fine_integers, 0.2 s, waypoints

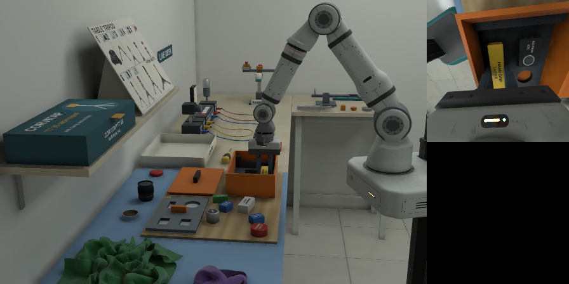R 442 -179 70, -1 0 -100, 95 -32 0, 27. Base. Camera 923 1564 743, -16 -94 -29, -98 17 -2
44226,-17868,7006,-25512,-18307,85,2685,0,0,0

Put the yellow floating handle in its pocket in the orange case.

44286,-17954,6786,-25516,-18306,81,35,7,0,-2
